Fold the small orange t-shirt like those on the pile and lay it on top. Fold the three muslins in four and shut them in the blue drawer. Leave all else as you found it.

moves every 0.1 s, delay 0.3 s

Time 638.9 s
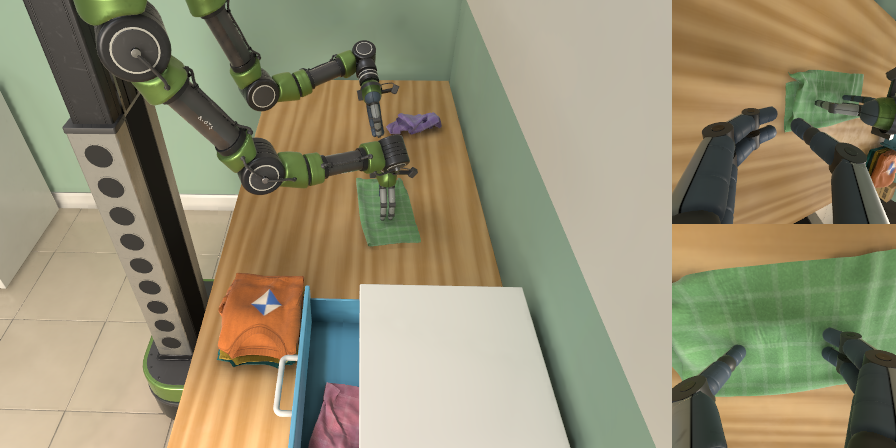C542 R535743532500600499506499400084t500448645i512550647m488550647e456673485 L533715586518588457499456410014t500516645i512484647m488485646e444681591

Rt500502500i500498500m500498500
Rt500505500i500496500m500497500
Rt500510500i500492500m500493500
Rt500513500i500490500m500490500
Rt500514500i500489500m500489500
Ri500491500m500490500
hold
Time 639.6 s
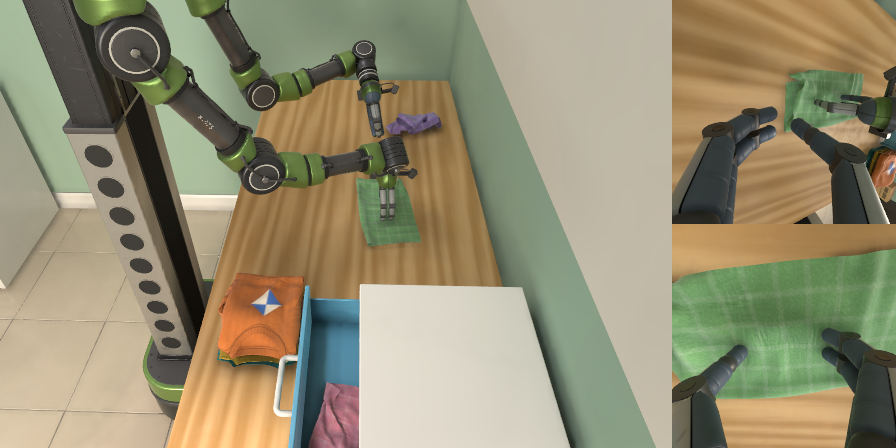C542 R535744533500600499506499400080t500451645i512548646m488549646e457673485 L533715586518588457499456410014t500516645i512484647m488485646e444681591

Rt500501500i500498500m500497500
Rt500496500i500503500m500502500
Rt500493500i500506500m500505500
Rt500492500i500506500m500505500
Rt500493500i500506500m500505500
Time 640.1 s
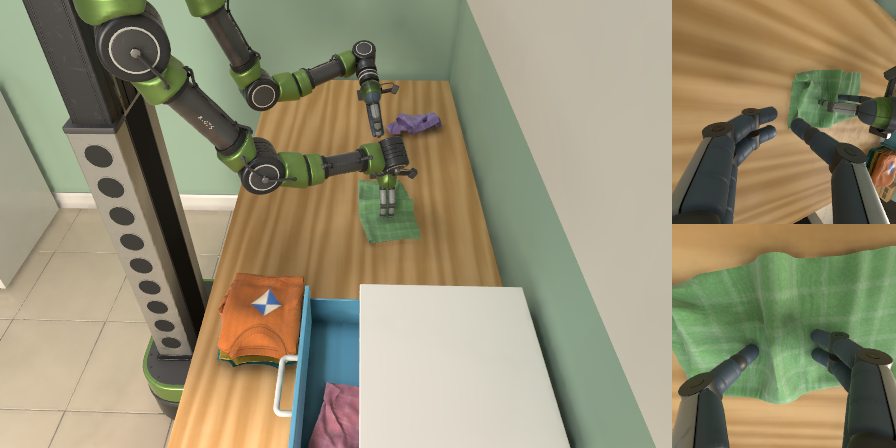C542 R535744533500600499506499400057t500463645i512537646m488538646e457673485 L533715586518588457499456410014t500516645i512484647m488485646e444681591

Rt500494501m500504501
Ri500504501m500504501
Rt500500501i500500501m500501501
Rt500507500i500495500m500495500
Rt500514499i500489499m500490499
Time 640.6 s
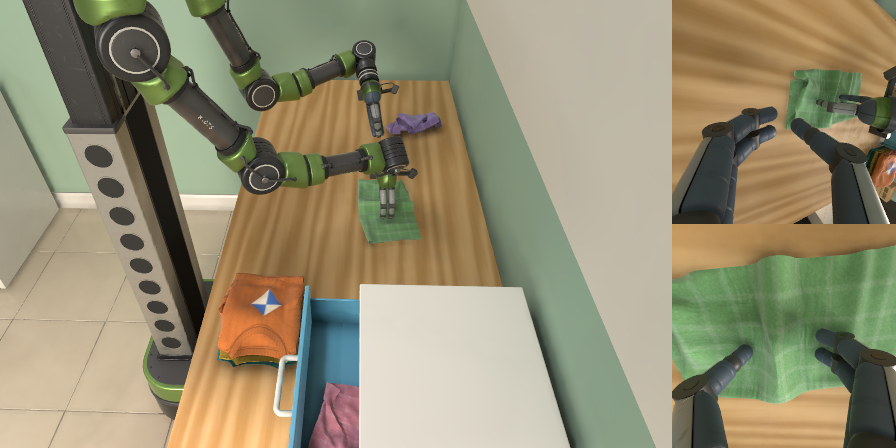C542 R535744533500600499506499400069t500456645i512543646m488542646e457673485 L533715586518588457499456410014t500516645i512484647m488485646e444681591

Rt500521497i500484498m500484498
Rt500521496i500484498m500484498
Rt500514498i500488499m500488499
Rt500506500
Rt500498501i500499500m500499500
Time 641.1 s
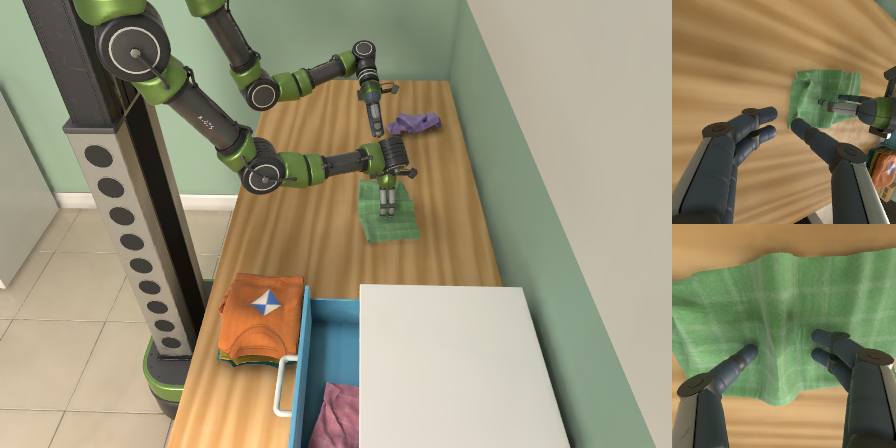C542 R535744533500600499506499400052t500466645i512535646m488535646e457673485 L533715586518588457499456410014t500516645i512484647m488485646e444681591

Rt500492502i500504501m500504501
Rt500488503i500508502m500508502
Rt500491503i500506502m500506502
R499501498499500500500t500492502
Rt500497501
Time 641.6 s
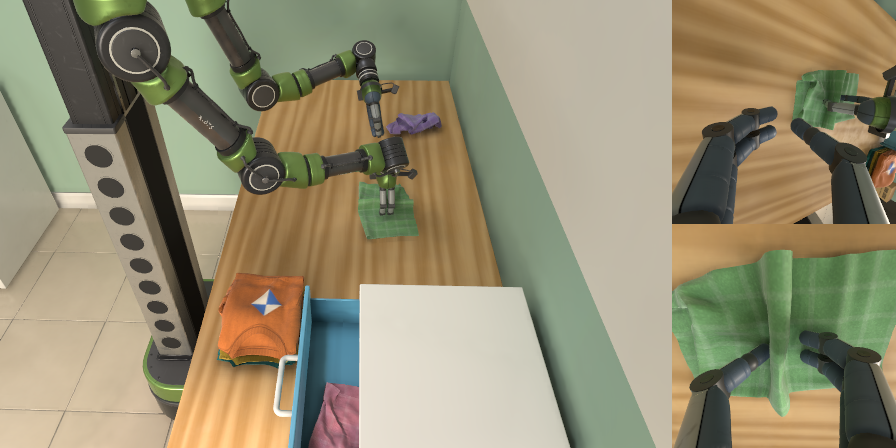C542 R535745532500600499506499400030t500478643i512525645m488525645e457673485 L533715586518588457499456410014t500516645i512484647m488485646e444681591

Rt500503500i500497500m500497500
Rt500508499i500493499m500493499
Rt500516496i500488497m500488497
R498502499t500523492i500482495m500482495
Rt500519493i500484496m500484496
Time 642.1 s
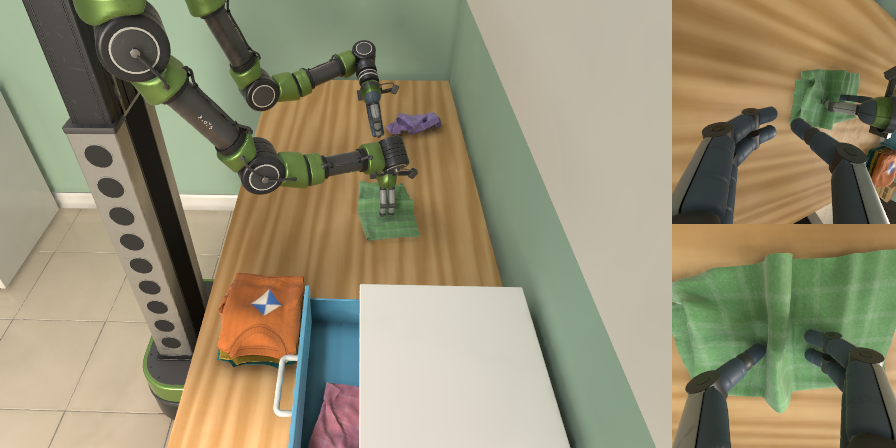C542 R535744532500600499506499400041t500471645i512530647m488530647e457673485 L533715586518588457499456410014t500516645i512484647m488485646e444681591

R498500499499500500500t500512496i500488497m500488497
R499499499t500503501i500495500m500495500
Rt500499503m500499501
Rt500498503i500500502m500500502
hold
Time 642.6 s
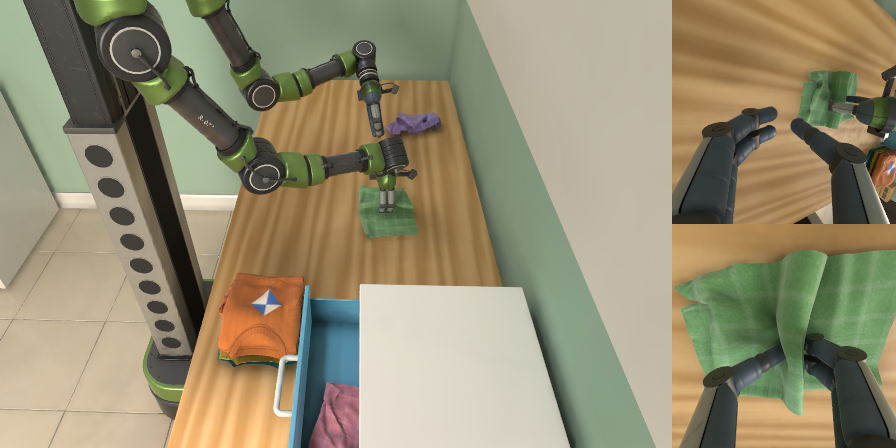C542 R535745532500600498506498400000t500494638i512511642m488511642e457673485 L533715586518588457499456410014t500516645i512484647m488485646e444681591

R499500499499500500500i500500501
Rt500502500i500497500m500497500
R499500500t500509496i500492497m500492497
R499500500499500500500t500514493i500488495m500488495
Rt500514493i500488495m500488495
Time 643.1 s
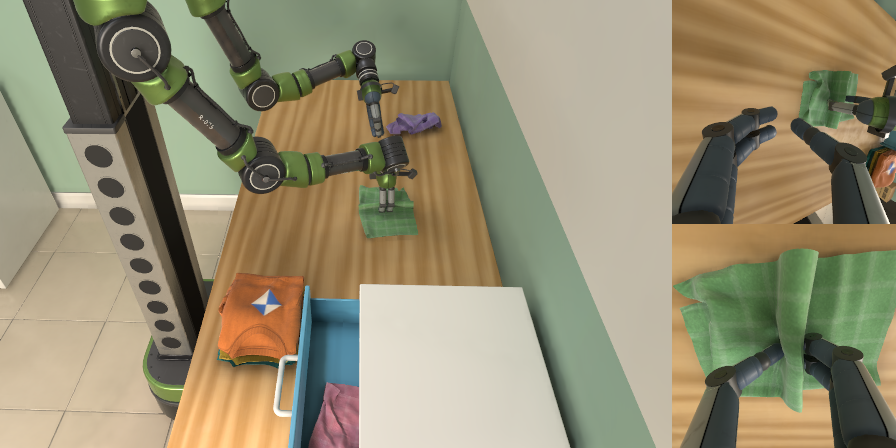C542 R535745532500600497506497400001t500492642i512510644m488510644e457673485 L533715586518588457499456410014t500516645i512484647m488485646e444681591

R499500499498500500500
hold
hold
hold
hold
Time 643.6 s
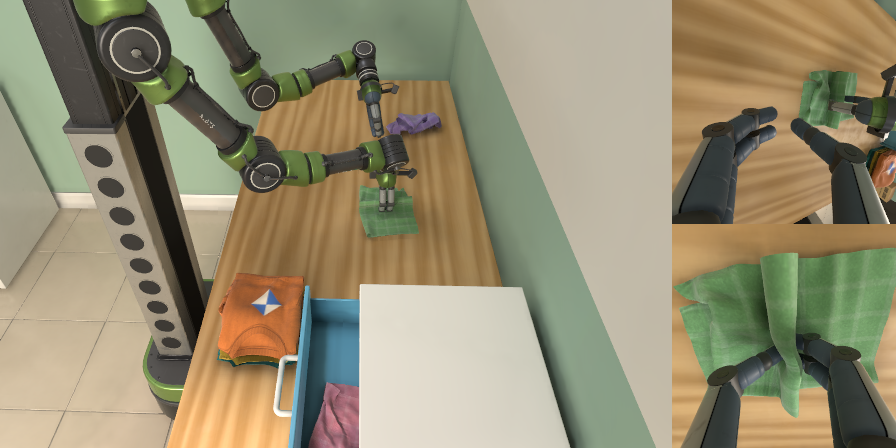C542 R535745532500600495506495400000t500495641i512509644m488509644e457673486 L533715586518588457499456410014t500516645i512484647m488485646e444681591

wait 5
R499498499
R499494499
R499488499
R499482499
R499477499
R499474499
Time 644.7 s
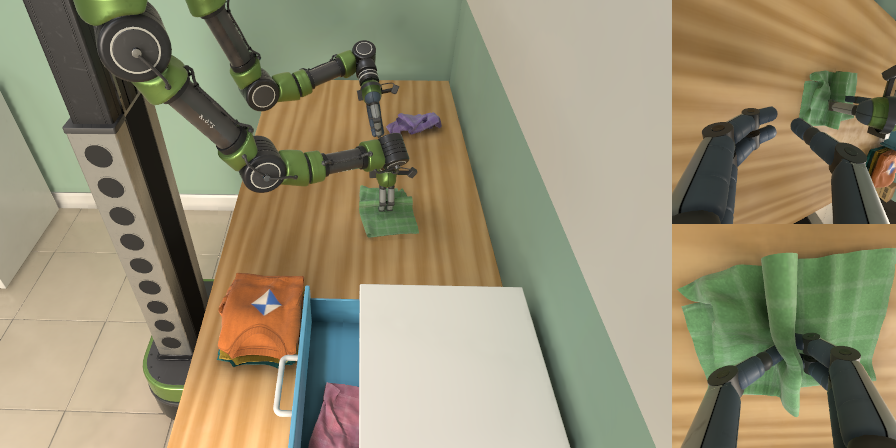C542 R535744532500600494506494400000t500495641i512509644m488509644e457673486 L533715586518588457499456410014t500516645i512484647m488485646e444681591

R499471499
R499471499
R499470499500501500500
R499471499500502500500
R498470498500503500500
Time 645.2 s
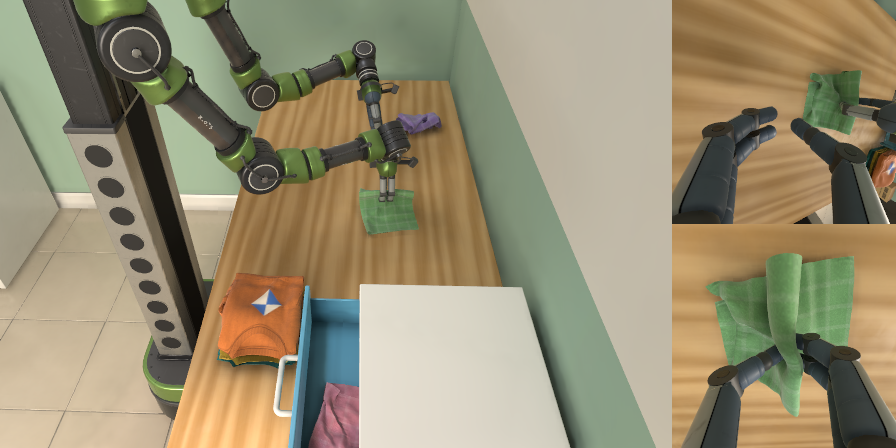C542 R535734532500600494506494400000t500495641i512509644m488509644e456674485 L533715586518588457499456410014t500516645i512484647m488485646e444681591

R498471497500503500500
R497471496500503500500
R496472496500503500500m500488495
R496473496500503500500
R496476496500503500500
